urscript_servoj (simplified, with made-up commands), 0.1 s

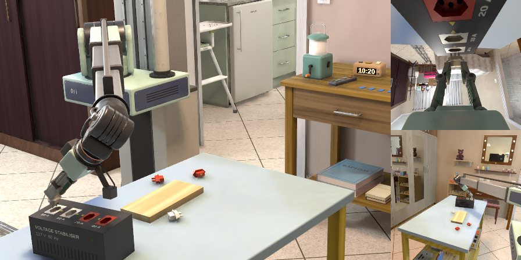R joints -49 88 262 254 -39 -113 -60, 725 581 141, 16 -69 -71, 98 20 3, 22. Torso joints 638. Base. Camera 1514 1700 686, -71 -63 -30, -66 75 -4
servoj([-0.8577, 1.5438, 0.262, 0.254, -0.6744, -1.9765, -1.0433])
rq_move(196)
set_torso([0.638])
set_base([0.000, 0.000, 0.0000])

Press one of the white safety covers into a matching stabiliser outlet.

servoj([-0.8582, 1.5414, 0.262, 0.254, -0.6758, -1.9739, -1.0428])
rq_move(255)
